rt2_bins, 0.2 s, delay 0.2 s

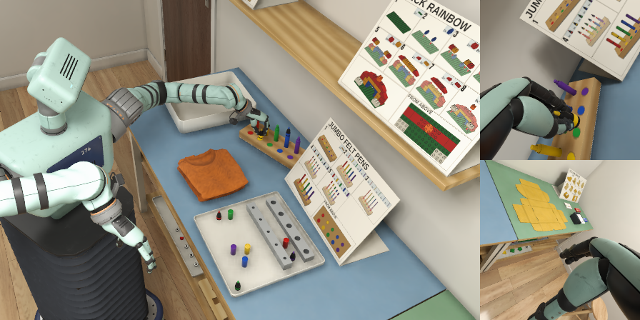R 478 -144 1187, 0 0 -100, 100 0 0, 81, tips 13 -10 103, 18 89 104, 3 90 105. L 292 658 933, 4 12 -99, -75 -65 -11, 5, tips 13 -34 105, 19 -54 107, 3 -49 106. Base. Camera 1005 -553 2064, -41 62 -67, 81 58 5

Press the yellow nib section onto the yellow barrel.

0 128 128 128 128 128 128 0 128 128 128 128 128 128 128 128 128 116 158 134 130 126 146 255 128 128 128 128 128 128 128 128 128 128 128 128
